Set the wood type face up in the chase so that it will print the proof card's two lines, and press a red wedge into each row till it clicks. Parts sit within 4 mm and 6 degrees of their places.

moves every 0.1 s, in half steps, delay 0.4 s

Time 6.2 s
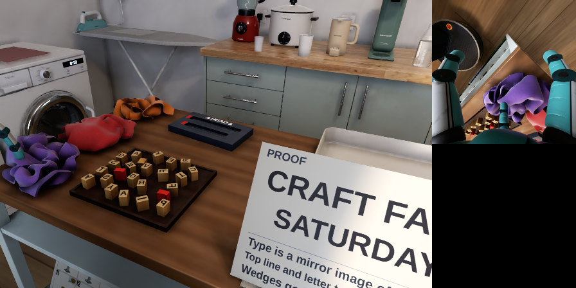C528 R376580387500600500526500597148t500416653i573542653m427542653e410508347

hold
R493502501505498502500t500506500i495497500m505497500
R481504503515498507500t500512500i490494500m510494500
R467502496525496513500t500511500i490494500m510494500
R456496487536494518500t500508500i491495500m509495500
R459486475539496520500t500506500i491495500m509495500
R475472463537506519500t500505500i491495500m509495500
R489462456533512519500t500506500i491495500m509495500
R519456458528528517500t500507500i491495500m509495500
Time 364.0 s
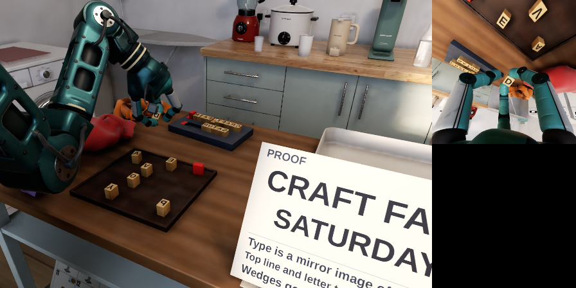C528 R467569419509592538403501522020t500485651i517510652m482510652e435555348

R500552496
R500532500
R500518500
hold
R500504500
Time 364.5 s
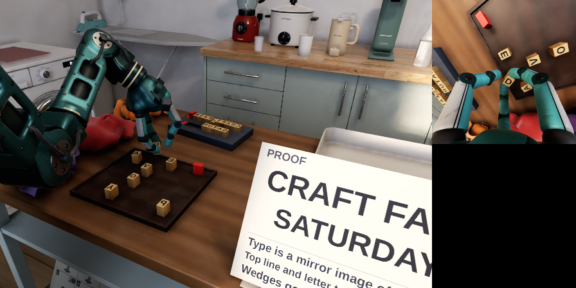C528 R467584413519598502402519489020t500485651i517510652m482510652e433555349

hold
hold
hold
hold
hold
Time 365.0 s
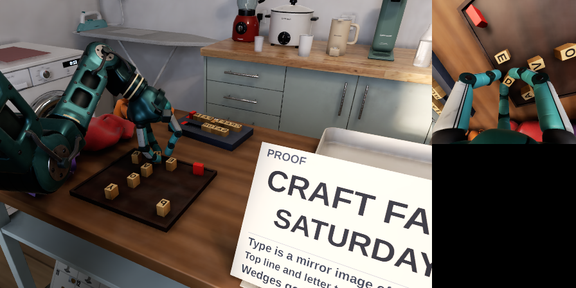C528 R467589413519598502402519489020t500485651i517510652m482510652e433556347

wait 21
Rt500499500i495497498
R502500501t500496501i499499499m502499499
Rt500492502i503502500m498501500
R502498501t500492501i504503500m497502500
Rt500494501i504502500m497502500
R503498499
R501492498
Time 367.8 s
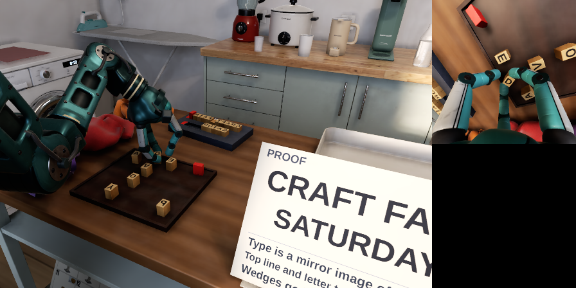C528 R467589413519598502402519489022t500483651i517510652m482511652e433556347

R500484500
R500468500500498500500
R500456500503492503500
R499460497508470517500
R499474497514446533500
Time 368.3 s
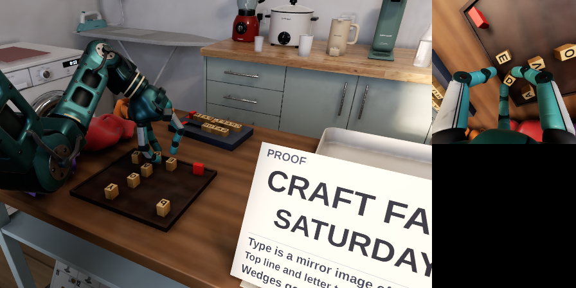C528 R468588413519598502402519490033t500475652i521512652m479512652e433556347

R500484496516430542500
R502486496514426546500
R503490499509430543500
R503492503504438539500
R501498503501452531500
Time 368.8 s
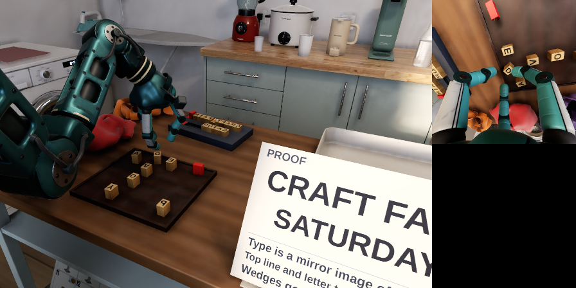C528 R467579413501599512407505464033t500475653i522512652m478513652e436557345

R502500501500466524500
R500504500501482513500
R500506500500494504500
R498508499
hold
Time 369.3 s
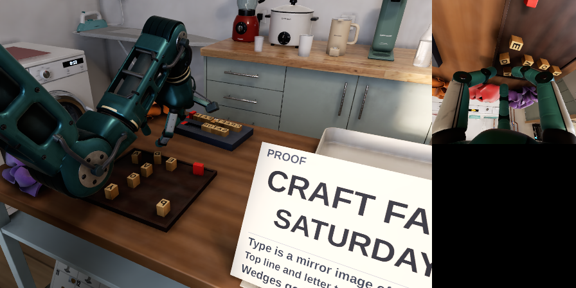C528 R466577412462592506442481421033t500475653i522513652m478513652e449554345

hold
hold
R491516500
R482532501500502500500
R484538502
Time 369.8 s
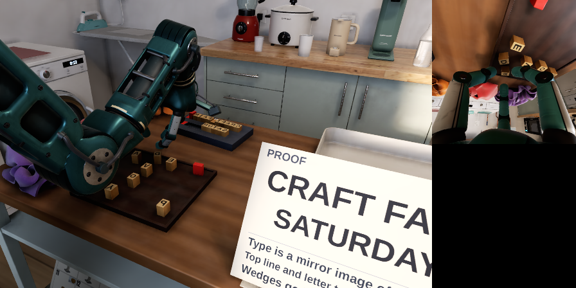C528 R466578412458591504447479418033t500475653i522513652m478513652e451554346

R491534500
R497528501
R500522500
R500516500
R500510500
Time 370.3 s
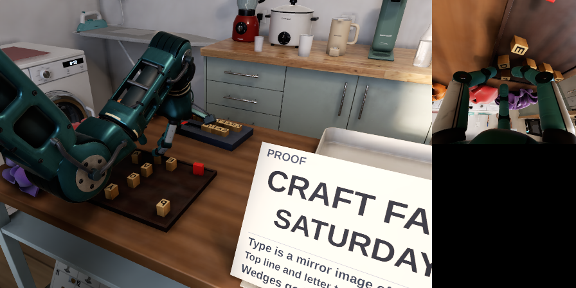C528 R463584413458591505446479419033t500475653i522513652m478513652e448555344

hold
R500502500
hold
hold
Rt500503500i498499500m502499500
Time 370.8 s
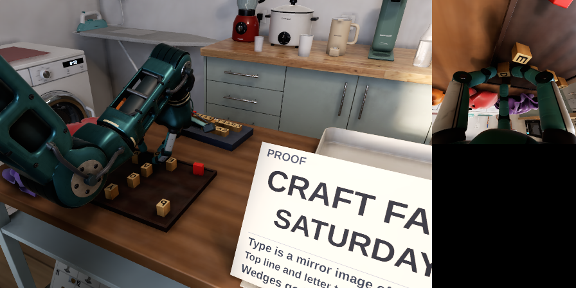C528 R463589413458591505446479419033t500475653i522513652m478513652e447556342

Rt500505500i496498500m504498500
Rt500505500m504498500
Rt500505500i496498500m504497500
Rt500501499i499499499m501499499
Rt500504498i494497498m505497498
R500498500i494496497m505497498
R500494500t500505498m504497498
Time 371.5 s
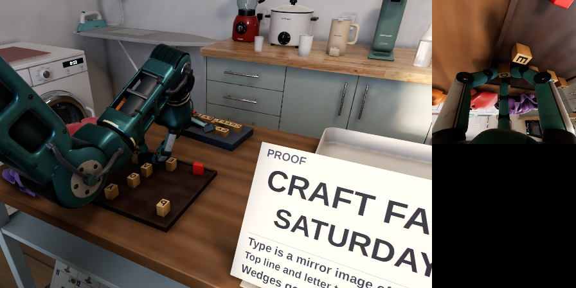C528 R463589413458591505446479419026t500479653i519511652m481511653e447556342

R500486500
R500472500
R501458503t500505498
R506448511500504500500
R515448526502510501500
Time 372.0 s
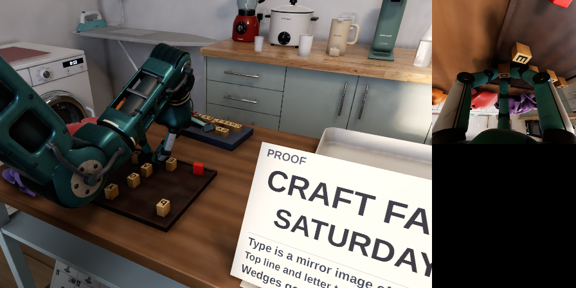C528 R463588413458591505446479419020t500480652i518510652m487507650e447556342

R530460555507522499500
R546476584512534499500
R553490601513540499500
R555498606512542497500
R555504606513542495500
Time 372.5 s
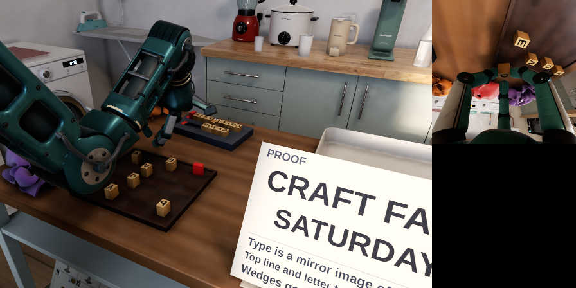C528 R464579414458591506444480420019t500481652i518510652m488507650e450553347

R553508603514542493500
R546518589512536492500
R536526571510530493500
R523536541506518496500
R509540515
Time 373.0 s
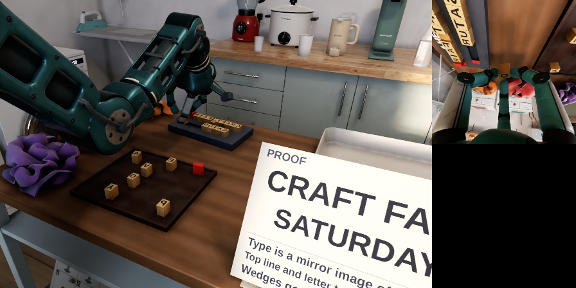C528 R478574441466589529419488442019t500481652i518510652m488507650e455544359

R502530501
R498516499
R498508499
R498506499501502498500
hold
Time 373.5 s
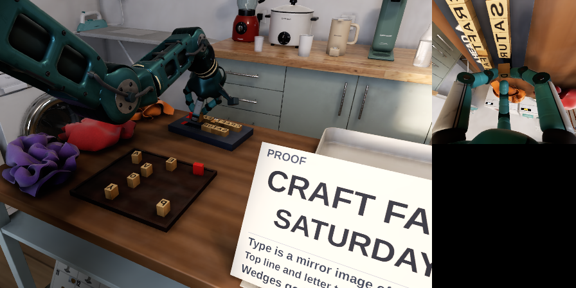C528 R486581456476588541409494460019t500481652i518510652m488507650e456537367

R500502500
hold
hold
R505506498
R505510498498498499500
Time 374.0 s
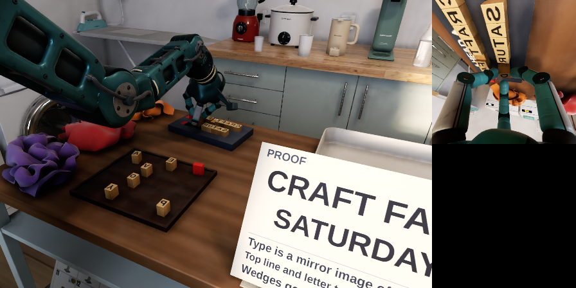C528 R486584456478588541408495461019t500481652i518510652m488507650e455538366

R505510498
R503506499
R497504497
R495504496497502501500
R498504499490500507500
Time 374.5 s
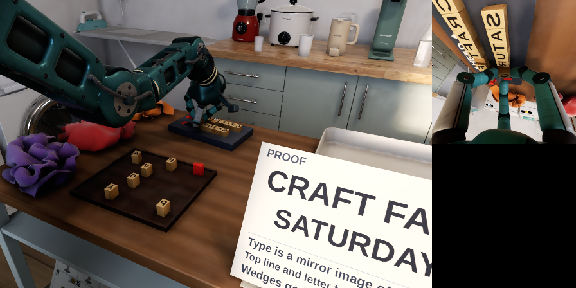C528 R487585456478589541408495460019t500481652i518510652m488507650e456537366

R504504506482500512500
R507508508479500513500
R507508503482500512500
R508504501488500508500
R507500499494500504500
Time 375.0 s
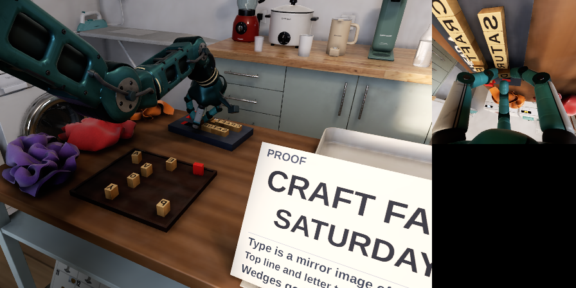C528 R487586456475590537409491461019t500481652i518510652m488507650e456536367

hold
hold
hold
hold
Rt500502499i497498499
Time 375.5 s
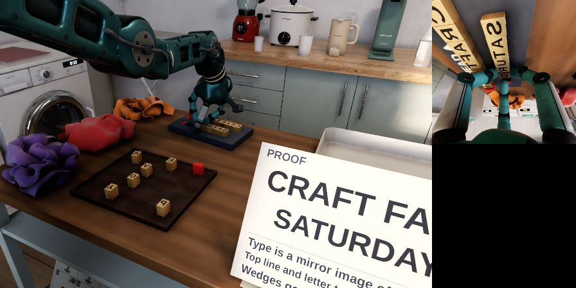C528 R488587456468591526410479462019t500481652i518510652m488507650e462521376

Rt500499500i499500500
R500498500i501500500m499501500
Rt500499500i502501500m498501500
Rt500498500m497502500
R499498502t500497500i502501500
R497492501
R497484501m496502502
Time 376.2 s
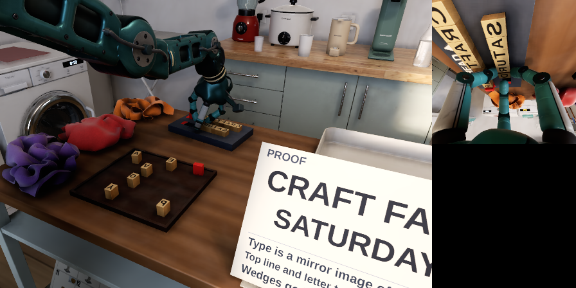C528 R488587456468591526410479462021t500479652i519511652m487507650e462521376

R497468497t500499500m495503502
R493456492500496500500m495503502
R477464472499490497500
R460478452500486496500m498501501
R444486433501480494500
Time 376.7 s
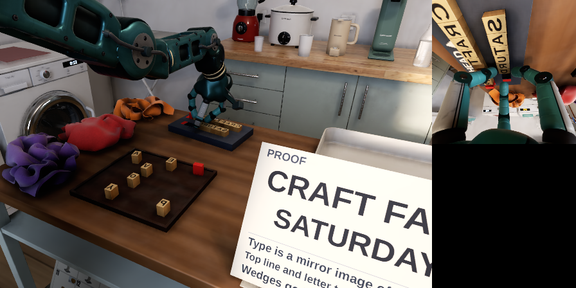C528 R488585456468591526410479462028t500476652i521512652m483510651e462521376

R432488417501474494500
R422492406501470492500
R415494396501468492500
R415496396501468492500
R422502401501470494500
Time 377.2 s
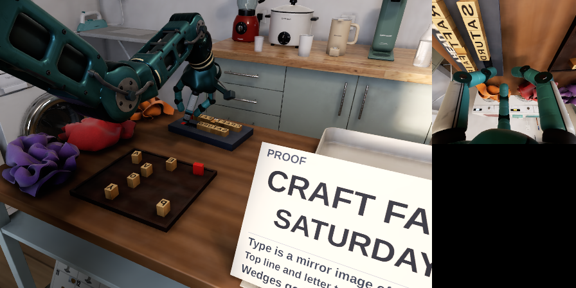C528 R479577445470592523414484452032t500476652i521512652m479512652e456536367

R433506415502474495500
R449510438502480496500
R466512458501486498500
R482512481
R494510495
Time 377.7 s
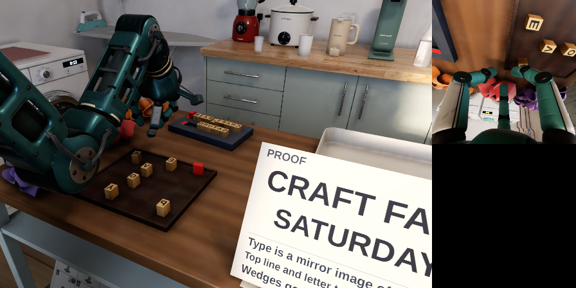C528 R459576419472594518428492431032t500476652i521512652m479512652e443555347

R499508502
hold
hold
hold
R494516504
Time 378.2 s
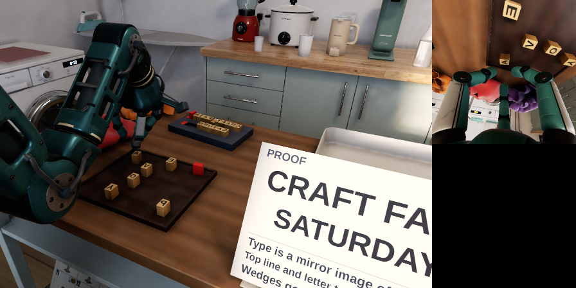C528 R452578412472595517434494425032t500476652i521512652m479512652e439560337

R488532508
R489540506
R495536502
R497530501
R500524500
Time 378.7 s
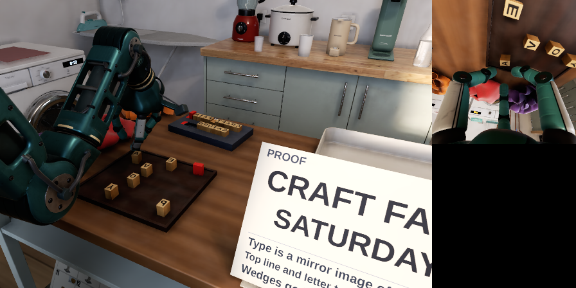C528 R452580412472595517434494425032t500476652i521512652m479512652e438560337

R500516500
R500510500
hold
R500502500
hold
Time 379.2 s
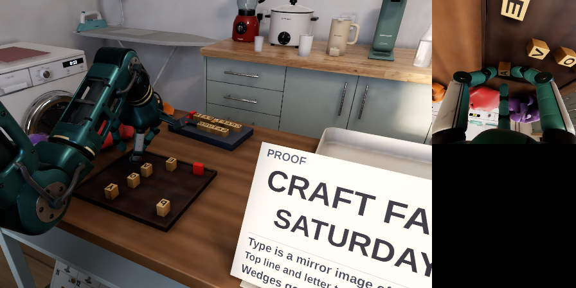C528 R450588413472595516434493425032t500476652i521512652m479512652e437561334

hold
Rt500505500i496498500m504498500
hold
Rt500505500i496498500m504497500
Rt500501499i499499499m501499499
Rt500503498i494497497m504498498
Rt500504498i493496497m505497497
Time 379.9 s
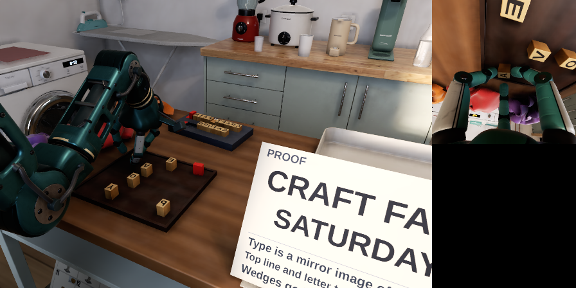C528 R450589413472595517434494425028t500478652i520511653m481511653e436561333

R500498500
R500492500t500504499i495497498
R500478500
R500462500
R506450507500502500500
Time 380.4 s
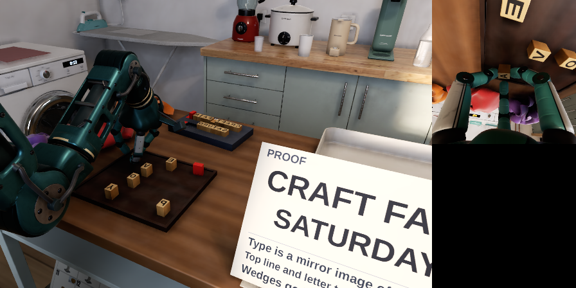C528 R450589413472595517434494425020t500480652i517510652m487508650e436561333

R516444523500504500500
R535452549503510499500
R555470577507516499500
R568486597511522496500
R575494606511524496500
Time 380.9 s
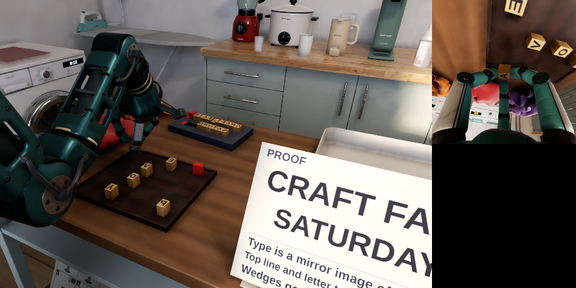C528 R451580414472594517433494426019t500480652i517510652m488507649e437560336

R575500606511524494500
R575504606511524494500
R569512599511524494500
R564520588510522493500
R545532562507516494500
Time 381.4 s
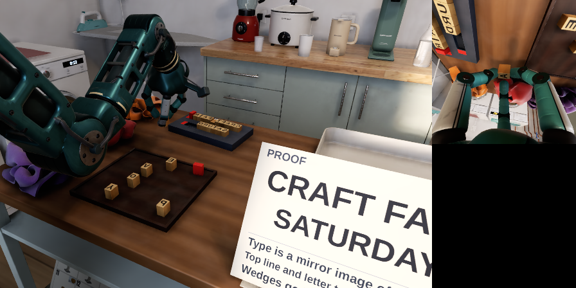C528 R467574437478594527422500437019t500480652i517510652m488507649e445551353

R522540530
R506540507
R500526500
R498512499
R498506499
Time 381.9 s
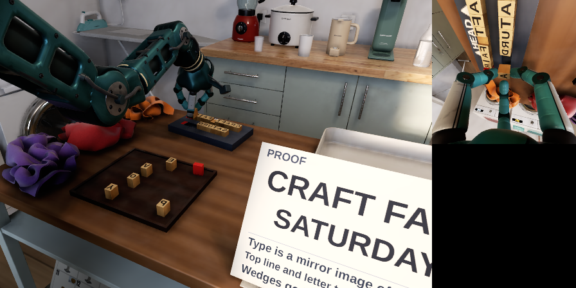C528 R483579458487592536413506452019t500480652i517510652m488507649e451538367

R500504500
hold
hold
hold
R503506499502500496500
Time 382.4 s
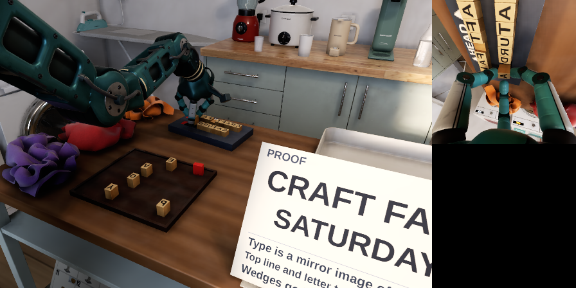C528 R483584458487592537413507452019t500480652i517510652m488507649e451538367

R503512497501502492500
R502514496
R501508498
R497504497
R498502495497500501500
R500502500490500507500
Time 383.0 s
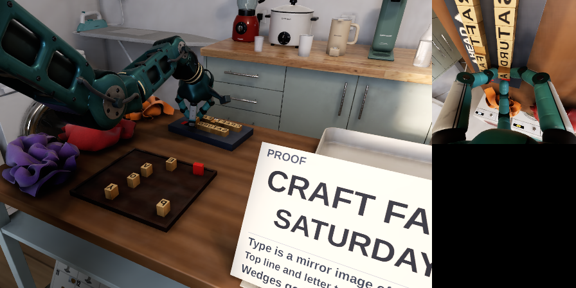C528 R483586458491592538413511453019t500480652i517510652m488507649e450539366

R503506503482500512500
R506508505479500513500
R507508503482500512500t500505498i496496498
R508504501488500508500i496496498
R507500499494500504500i496496498
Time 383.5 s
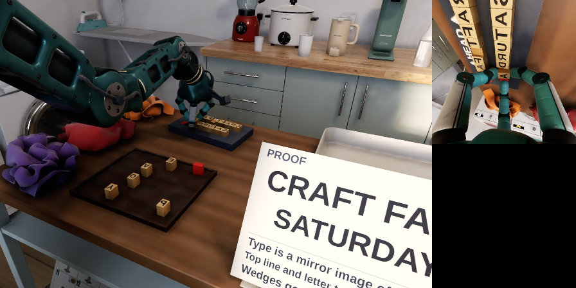C528 R483587458488593534412506452019t500480652i517510652m488507649e450538367

Ri496496498
Ri496496498
Ri496496498
Ri496496498
Rt500503498i497497498
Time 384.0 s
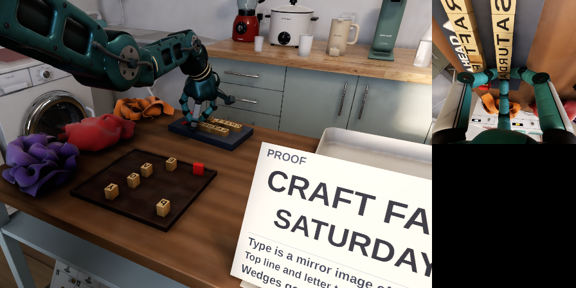C528 R484588458481596523412494452019t500480652i517510652m488507649e455526375

Rt500501499i499499499
R500500500t500499500i501500500m499500500
Rt500499500i501501500m499501500
R499498502t500498500i502501500m498501500
Rt500498500i502501500m497502500
R499496502i502501500
